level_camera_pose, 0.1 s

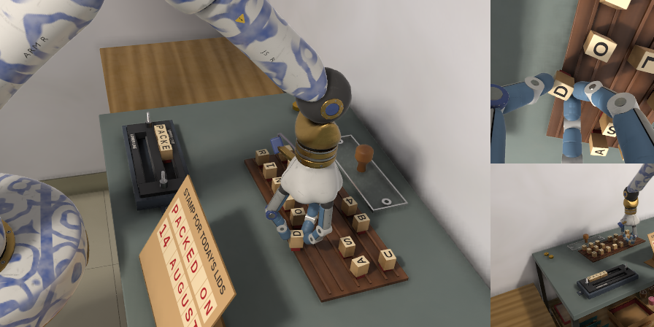R 114 655 685, -1 100 0, 100 1 6, 16, tips 0 -29 147, 8 4 148, -8 5 147. Base. Camera 1499, 2 61 80, 100 -3 0
R528664421499600500600501506016t500500500i500500500m500500500 B500500500

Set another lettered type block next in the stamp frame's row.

R528659422499600500600501506001t500507498i498495498m502497499
